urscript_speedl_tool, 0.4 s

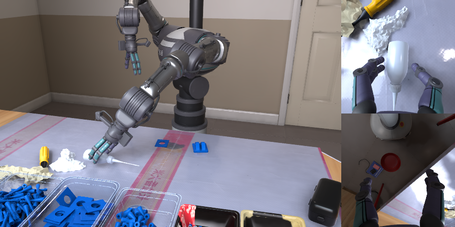R -134 254 1077, 0 100 0, 48 0 -88, 83, tips 0 -50 96, 8 49 97, -8 49 97. L -176 385 703, -57 82 7, 38 18 91, 43, tips 0 28 96, 8 -27 97, -8 -27 97. Camera 1124, 0 36 93, 100 0 0

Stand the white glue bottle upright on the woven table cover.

speedl(in_tool([0.000, 0.000, 0.000, 0.00, 0.00, 0.00]), a=5) # right
rq_move(0) # right
set_thumb([0.000, 0.000, 0.000]) # right
set_index([0.000, 0.000, 0.000]) # right
set_middle([0.000, 0.000, 0.000]) # right
speedl(in_tool([0.000, -0.001, 0.003, 0.00, 0.00, 0.00]), a=5) # left
rq_move(146) # left
set_thumb([0.000, -0.014, 0.000]) # left
set_index([0.000, 0.012, 0.001]) # left
set_middle([0.000, 0.012, 0.000]) # left
